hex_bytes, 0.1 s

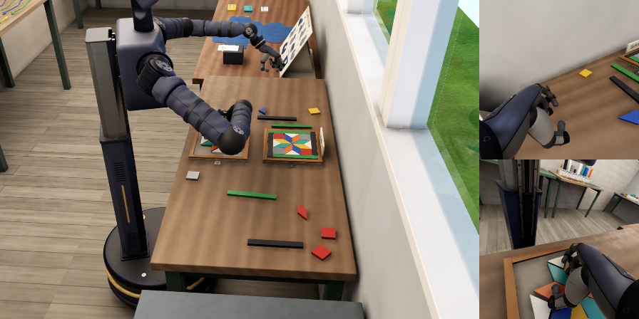R -119 1074 1620, -27 94 -20, -66 -3 75, 30, tips 16 16 107, 16 79 108, 6 43 73, -10 40 64, -21 39 58. L 156 982 2082, 2 94 -34, -100 4 5, 19, tips 17 -23 106, 17 -70 108, 6 -44 74, -10 -40 66, -22 -39 59. Base. Camera 1095, 0 58 81, 100 0 0

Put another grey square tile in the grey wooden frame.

81F8027AB800800800A9C800800800800800800800800800800800800800800800800800800800800800CBC800800800800800800800800800800800800800800800800800800
